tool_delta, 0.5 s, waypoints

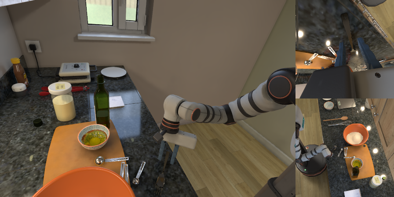R 108 497 377, -10 94 -33, 96 0 -29, 35. Camera 532, 6 54 84, 99 -11 0

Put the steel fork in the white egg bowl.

R500498501
